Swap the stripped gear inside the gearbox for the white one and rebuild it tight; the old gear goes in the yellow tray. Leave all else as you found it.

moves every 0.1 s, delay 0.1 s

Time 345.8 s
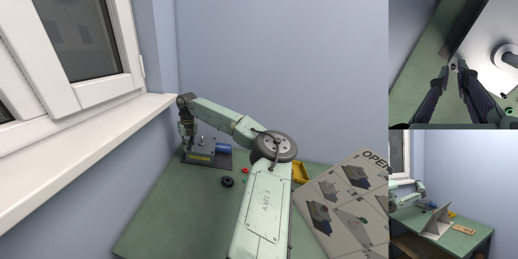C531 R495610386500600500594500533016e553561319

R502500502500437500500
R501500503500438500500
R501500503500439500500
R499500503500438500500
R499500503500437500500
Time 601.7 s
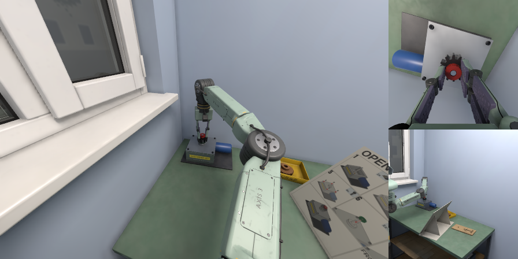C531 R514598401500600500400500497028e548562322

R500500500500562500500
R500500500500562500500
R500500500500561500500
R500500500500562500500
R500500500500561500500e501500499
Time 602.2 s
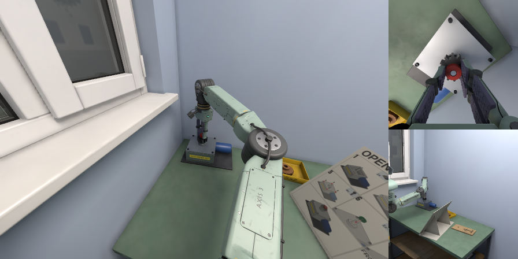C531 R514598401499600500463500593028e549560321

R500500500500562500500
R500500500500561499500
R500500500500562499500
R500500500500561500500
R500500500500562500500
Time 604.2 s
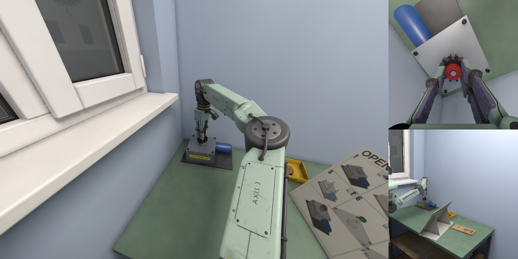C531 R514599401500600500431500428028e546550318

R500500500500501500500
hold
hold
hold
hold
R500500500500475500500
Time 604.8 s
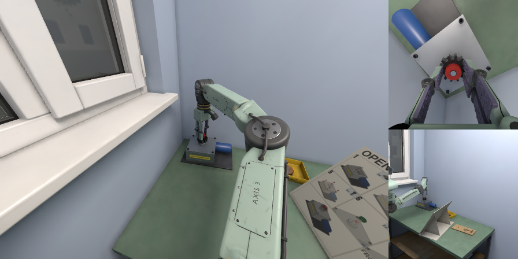C531 R514599401500600500426500433038e546550318

R500500500500450500500
R500500500500439500500
R500501500500440500500
R499500500500437500500
R500500500500438500500
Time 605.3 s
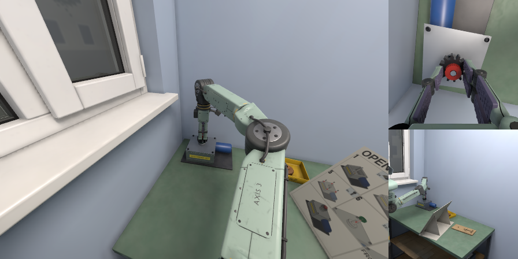C531 R514599401500600500495500400038e547552319

R500500500500438500500
R500500500500439500500
R499500500500438500500
R500500500500438500500
R500500500500439500500
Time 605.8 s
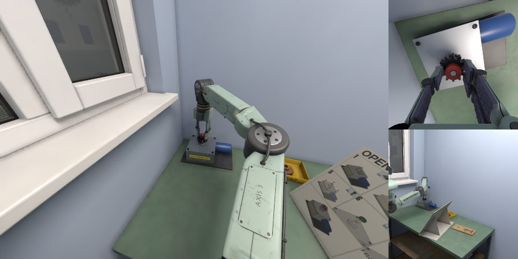C531 R514599402500600500592500462038e548556320

R500500500500438500500
R500500500500439500500
R500501499500439500500
R500500499500438500500
R500500500500439500500
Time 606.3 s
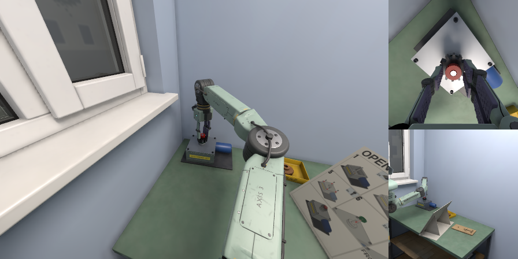C531 R514599401500600500582500558038e549558320

R500500500500438500500
R500500500500439500500
R500500500500438500500
R500500500500439500500
R500500500500438500500
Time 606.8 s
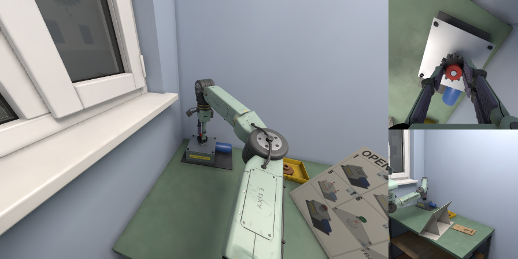C531 R514599401499600500474500596038e549560321

R500500500500438500500
R500500500500439500500
R500501500500438500500
R500500501500439500500
R500500501500441500462
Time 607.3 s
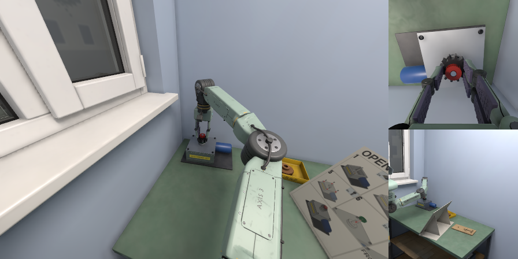C531 R514599401499600500402499520038e549562321

R500500500500462500500
R500500500500484500500
R501500500
hold
R500500500500500500500
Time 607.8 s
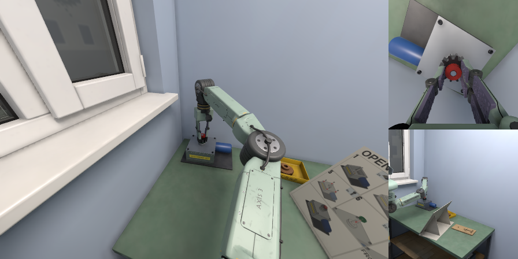C531 R514599401499600500404499473028e549563322

hold
R500500500500504500500
R500500500500523500500
R500500500500544500500
R500500500500555500500
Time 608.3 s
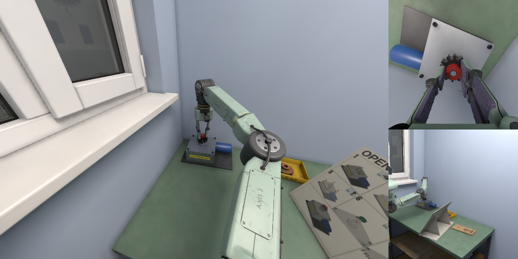C531 R514599401499600500400499494028e549562322

R500500500500558500500
R500500500500557500500
R500500500500558500500
R500500500500559500500e500500501
R500500500500558500500
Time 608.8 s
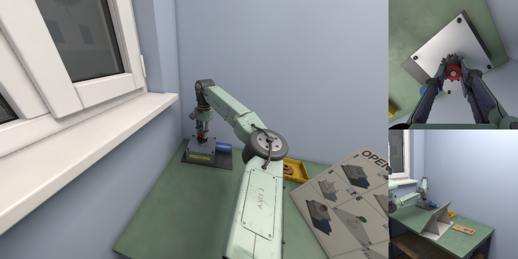C531 R514599401499600500436499577028e549561321

R500500500500557500500
R500500500500557500500
R500500500500558500500
R500500500500559500500
R500500500500558500500
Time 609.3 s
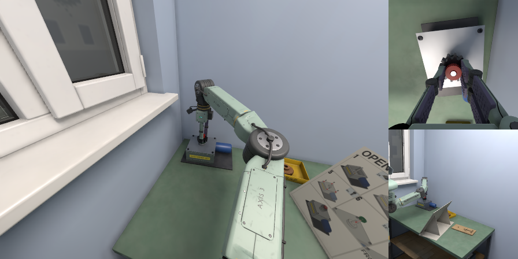C531 R514599401500600501543499590028e549560321

R500500500500557500500
R500500500500557500500
R500500500500558500500
R500500500500558500500
R500500500500558500500
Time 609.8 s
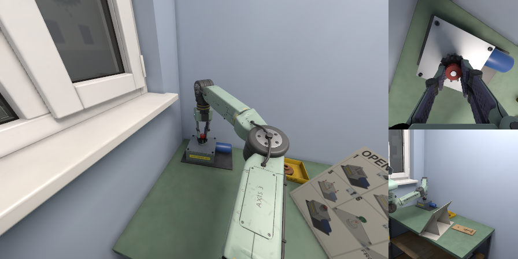C531 R514599401501600500600499509028e549558320

R500500500500558500500
R500500500500557500500
R500500500500557500500
R500499500500557500500
R500499499500557500500
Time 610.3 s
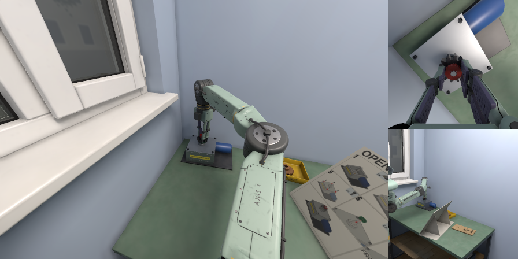C531 R514599402501600499559499419028e547555320

R500499499501559500500
R500499499501559500500
R500499499500557500500
R500500500500559500500
R500500499500556500500
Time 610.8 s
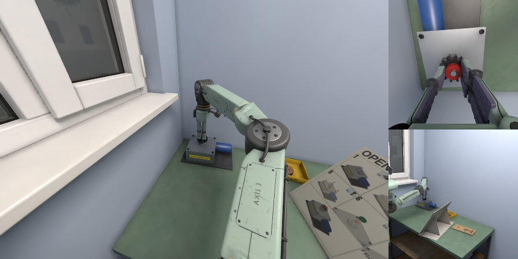C531 R514599401500600500461500408029e547552319

R500500500500536500500
hold
hold
R500500499500502500500
hold
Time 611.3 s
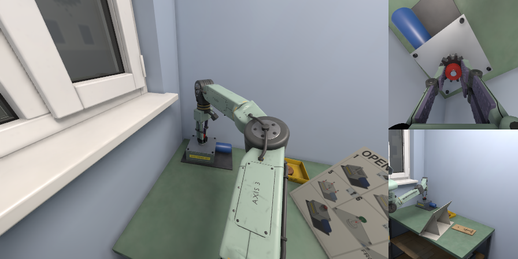C531 R514599402500600500427500432028e546550318

hold
R500500499500501500510
hold
hold
hold
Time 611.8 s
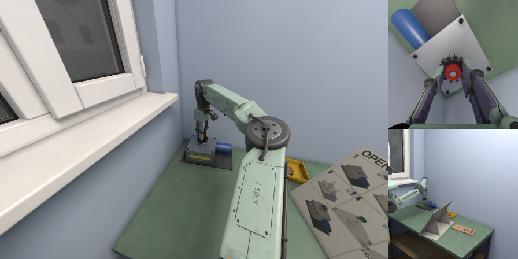C531 R514599401500600500426500433035e547550318

hold
hold
R500499501500477500500
R500500501500455500500
R500500500500445500500
R500500500500445500500
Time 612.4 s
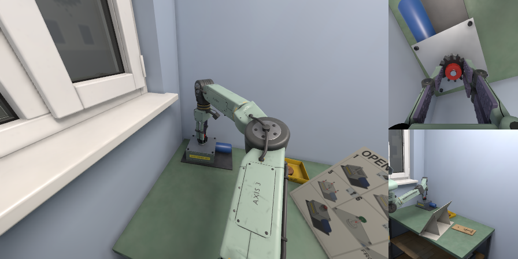C531 R514599402500600500450500413038e547551319

R500500500500444500500
R500501500500448500462
R500500500500465500500
R500500500500486500500
hold
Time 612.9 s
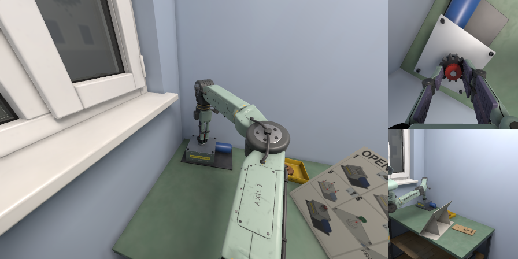C531 R514599401500600500535500406034e548554319

hold
hold
hold
R500500500500522500500
R500500500500545500500
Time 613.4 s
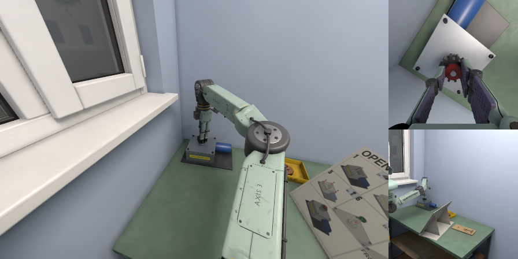C531 R514599402500600500538500407028e548554319

R500500500500558500500
R500500499499557500500
R500500500499558500500
R500500500499555500500e498497500
R500500499500536499500
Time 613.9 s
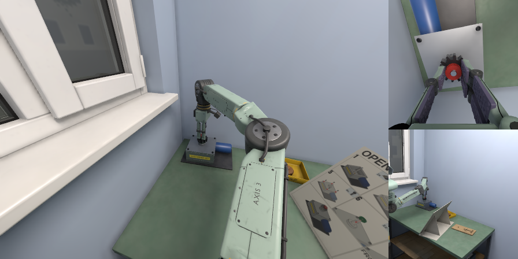C531 R514599402500600500461500408029e547551319

R500500500500516500500
hold
hold
R500500499500501500516
hold
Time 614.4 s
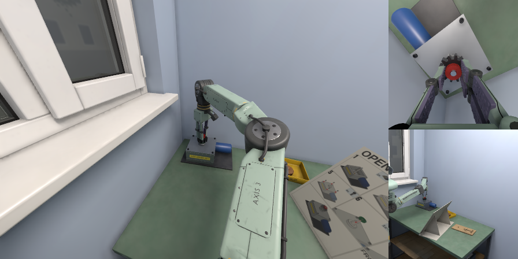C531 R514599402500600500427500432028e547551319

hold
hold
hold
hold
R500498500
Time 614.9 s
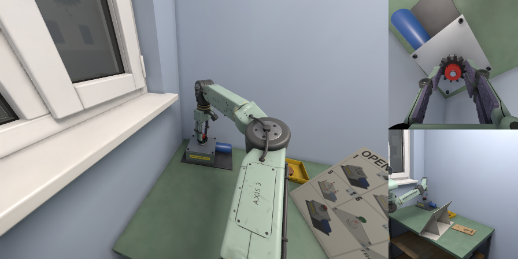C531 R514599401500600500426500433044e547551318

R500490500
R501481499500499500497
R508476493500498499500
R517476486500497498496
R526477478500493497500
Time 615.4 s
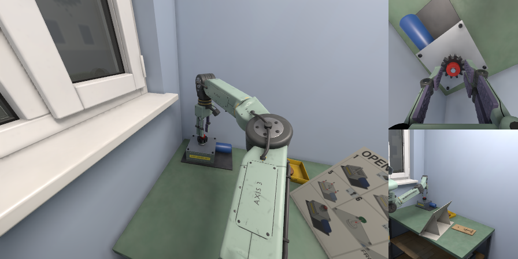C531 R516592399501600500427500431040e546548317

R531478472500489495500
R533480469500487494500
R533482468500485493500e528491471
R534483467501484493500e531497470
R534484468501484493500e529496467
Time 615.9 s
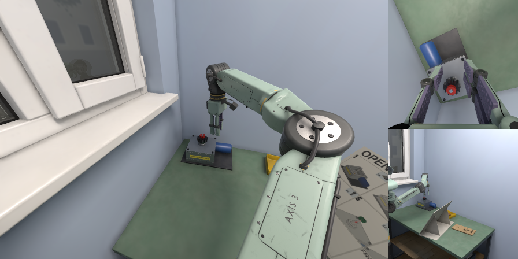C531 R532581384511599502444508417040e559540304

R534484468501484493500e528499467
R535485466502484493500e530504466
R534486467502484494500e528504463
R535486467502484494500e525501458
R534487466503484494500e523501455
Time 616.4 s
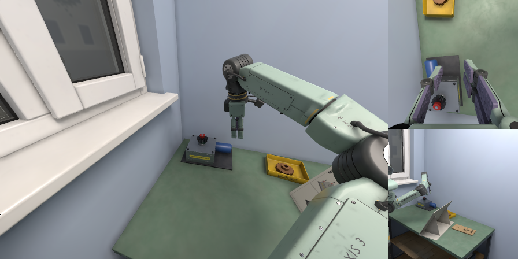C531 R550573367521597512472517406040e574540285

R534488467503484494500e522504454
R535488466503483494500e521507453
R535488466504483494500e519511452
R533489467504484495500e517515453
R533489467504484495500e513514450
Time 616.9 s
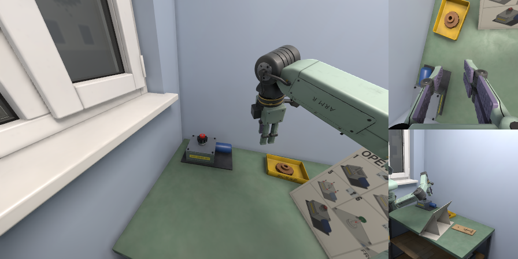C531 R566567351525594524500525403040e586543260

R534489467505484496500e510515449
R534490466505484496500e509521451
R534490466505483496500e509529456
R533491467505483496500e506530459
R534491467505483497500e499521454
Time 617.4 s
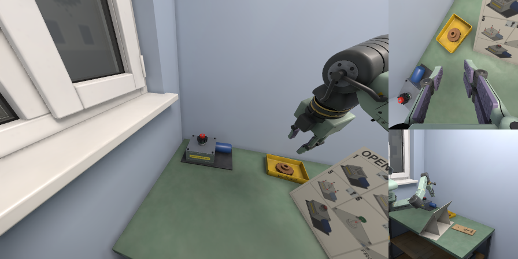C531 R585561332522588542534533412040e592554235

R534491466506483497500e496520455
R533491466506484497500
R533493466506483498500
R534494466506482498500
R533494466506482498500
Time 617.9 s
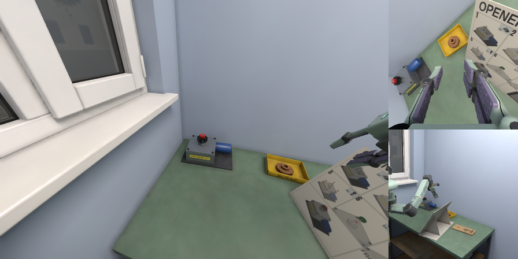C531 R602556314511581557560540431040e591567215

R534494465506483498500e497520485
R534495465506483499500e494509483
R534496465506482500500e493500484
R534497465507482500500e493494486
R533498466507482500500e495490492
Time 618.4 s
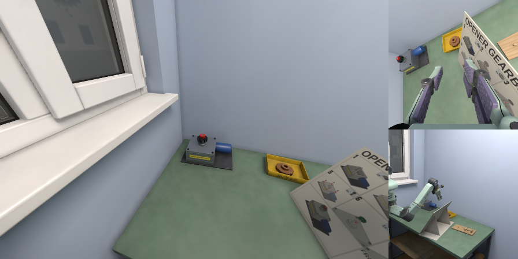C531 R618554298494575566577545455040e589576207

R533499466506482500500e495484496
R533501466506482500500e496477501
R533504467506484500500e498474506
R531509469505488500500e500478510
R526512476503492500500e502483513
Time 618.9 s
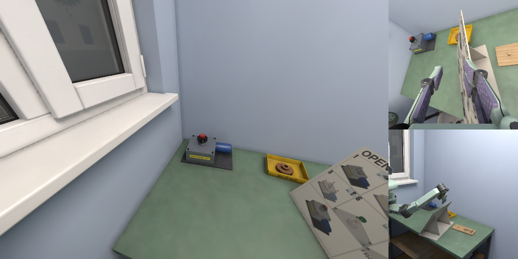C531 R637554278470565569586550490040e587567206

R519517483501495500500e502494509
R512518491
R506514496499500499500
hold
hold
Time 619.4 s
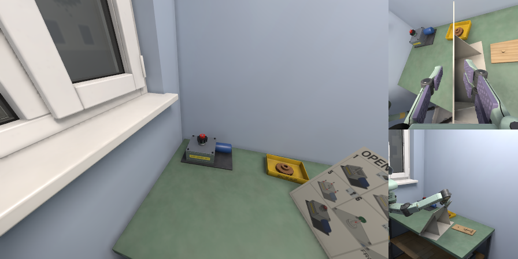C531 R645562271466564569587550497040e588564209

hold
R497505506500500500486
R494511511
R491515515499499500500
R491516516
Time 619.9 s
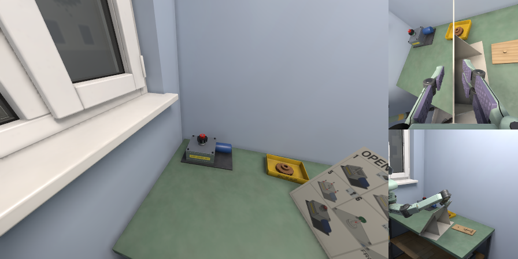C531 R643564273466564569587550496034e588566207

R491516517
R492516516
R494512513
R495508509
R497505505
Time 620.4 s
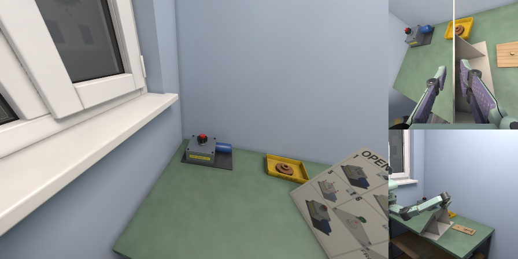C531 R639572282466565568587549497026e588572205

R499502502
hold
R500499500500500500474
R500500500
hold
hold
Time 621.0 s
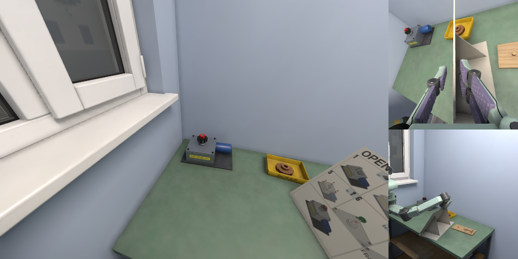C531 R638573283466565568587549497022e588573204

hold
hold
R500500500
hold
hold
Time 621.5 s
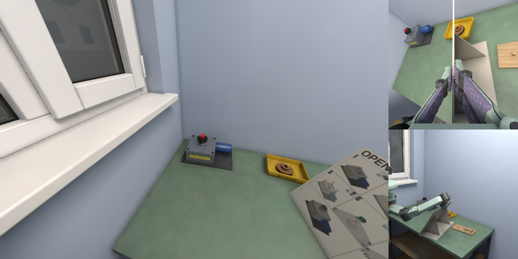C531 R638573283466565568587550496003e588573204

hold
R500491500
R499483500
R497477501
R492478503501499501500
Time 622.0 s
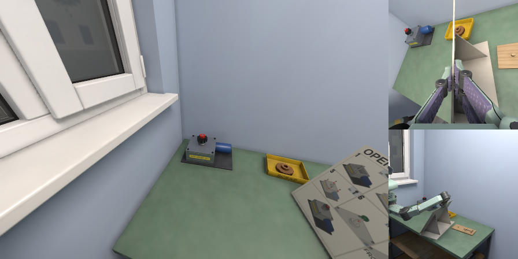C531 R638570283466565568587549496003e588571205

R480481510501494501500
R467486516501488500500
R457490520500484500500
R453493521500483501500e503500507
R451495523500481501500e504501510
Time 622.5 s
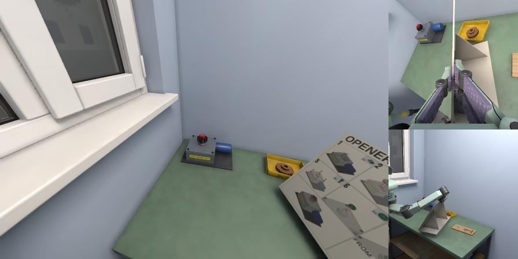C531 R626561289457565562587549509003e588569207

R452497523500481501500e505502512
R451498523500481501500
R451500522500481501500
R451502522500481501500
R451503523500481501500
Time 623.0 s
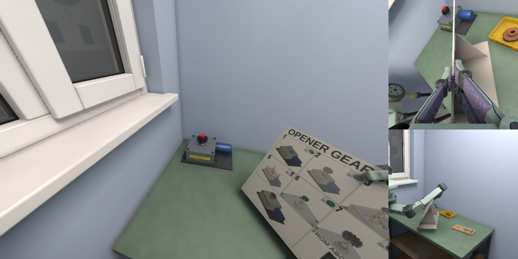C531 R600560301439565544579549537003e591570214

R451504523500481501500e507502524
R453505522500482500500
R455507521500482500500
R457509520500483501500
R465511517500487501500
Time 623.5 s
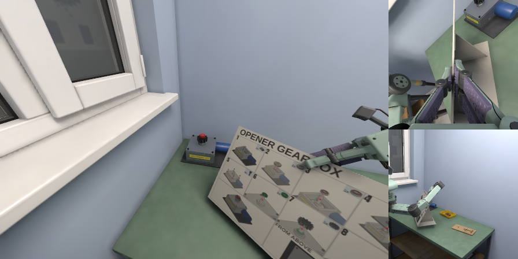C531 R575563313427565521562549561003e595571227

R474513512500491501500
R486513507500495500500
R494513503e501506501
R499512501e500505495
R500511500
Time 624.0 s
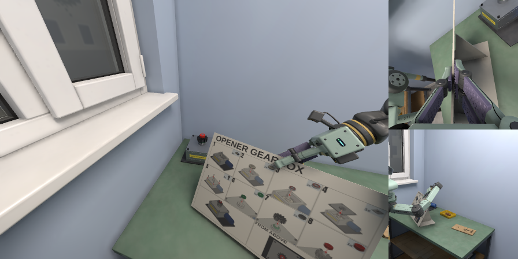C531 R563569318425565510552549570003e597575235

R501506499
hold
hold
R500500500
R500501500500500500524
